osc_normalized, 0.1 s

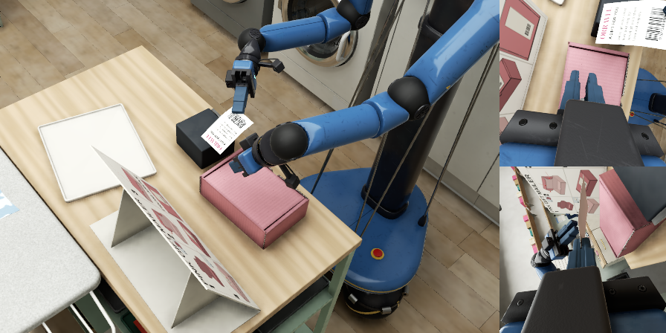R 539 -154 1027, 74 64 -20, -26 0 -97, 0. L 654 -17 1028, 3 -58 -82, -100 -6 0, 13. Base. Camera 1276 626 2072, -46 -45 -76, -75 66 7

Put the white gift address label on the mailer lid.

[0.041, 0.152, -0.034, 0.000, -0.031, 0.031, 1.00, 0.000, 0.000, 0.000, 0.000, 0.000, 0.000, 0.72, 0.000, 0.000, 0.000]
